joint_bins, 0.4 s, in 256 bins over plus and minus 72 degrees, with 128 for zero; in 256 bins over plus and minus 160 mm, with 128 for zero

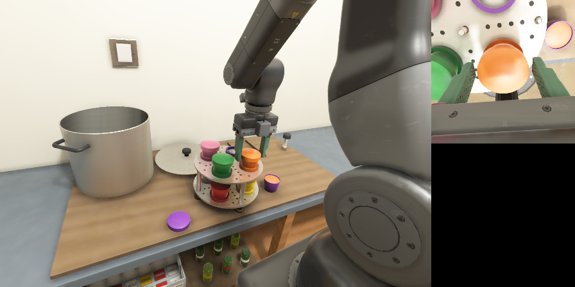R joints 0 28 112 0 39 5, 410 -68 165, 0 0 -100, -9 -100 0, 70. Torso joints 516. Base. Camera 9 272 451, 78 -43 -45, -46 -89 7

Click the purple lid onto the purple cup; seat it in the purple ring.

128 123 126 128 134 128 168 128 128 128 128
